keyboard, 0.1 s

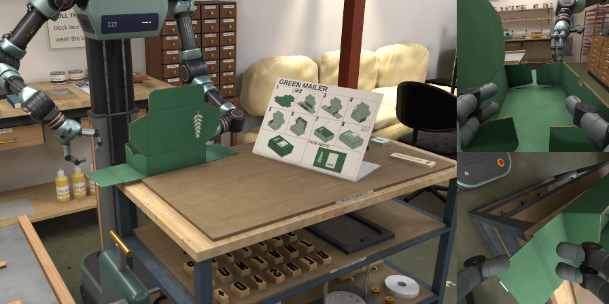R -456 571 1573, 59 79 17, 77 -62 18, 45, tips 0 -32 129, 12 31 130, -12 30 130. L -157 544 1677, -80 11 -59, -58 10 81, 75, tips 0 45 146, 12 -47 147, -12 -47 147. Base. Camera 636, 0 33 94, 100 0 0

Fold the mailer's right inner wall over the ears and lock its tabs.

R> a1 f18 L> z4
